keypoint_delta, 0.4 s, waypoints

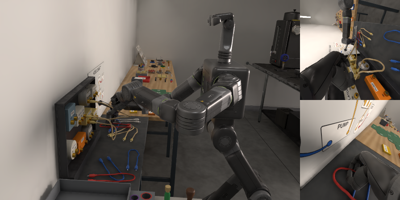R -256 697 1654, -26 97 -4, -15 0 99, 0, tips 18 36 105, 19 53 107, 6 44 71, -10 40 64, -21 39 57. L -161 437 1196, -70 70 16, -21 0 -98, 9, tips 18 -29 106, 18 -64 108, 7 -43 74, -10 -40 66, -22 -39 60. Base. Camera 1513, 1 29 96, 100 -4 0

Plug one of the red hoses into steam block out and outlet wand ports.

R500482500500501499500501499t501513493i502487492m500500495r500500495l501501497 L500500500501499505499499497t500500500i500500500m500500499r500500500l500500500 B500500500
